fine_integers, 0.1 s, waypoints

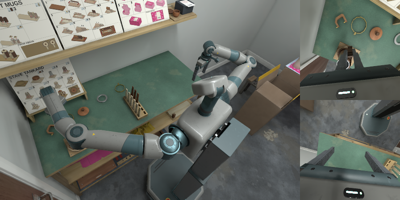R 337 -448 296, 0 0 -100, 0 100 0, 128. L 732 520 212, 2 1 -100, 41 -91 0, 21. Base. Camera -87 575 1226, 42 -46 -78, -69 -72 6
33702,-44797,29596,9,-31404,-23,12800,73240,51995,21178,-30678,-6581,-282,2118,0,0,0

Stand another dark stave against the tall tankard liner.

33611,-44718,29645,19,-31410,-4,12800,69323,55706,17676,-30884,-5742,-279,18,1,-18,10
